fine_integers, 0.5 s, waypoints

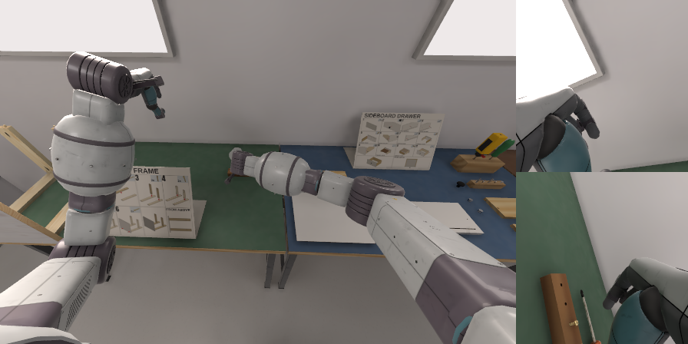R 822 93 877, 44 -34 -83, 79 58 18, 51, tips 21 8 153, 21 103 153, 8 54 92. L 720 360 1244, 43 0 -90, -85 -34 -40, 30, tips 24 -22 137, 25 -90 135, 9 -54 93. Base. Head 2 46. Camera 126 3 1537, 70 3 -72, 4 -100 0
82214,9331,87684,12117,22528,-1262,5064,2126,769,15343,2138,10332,15314,806,5414,9249,72023,35966,124384,-23281,16353,-5250,2978,2383,-2223,13706,2460,-9037,13547,858,-5444,9304,0,0,0,365,8016

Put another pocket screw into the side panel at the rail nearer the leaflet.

82457,10268,86886,7086,20890,-1798,2596,2403,2468,13386,2595,8362,13491,803,5415,9260,72012,36003,124307,-23287,16360,-5246,1137,2386,-3516,13337,2601,-7686,13530,875,-5393,9330,0,-17,0,369,8016
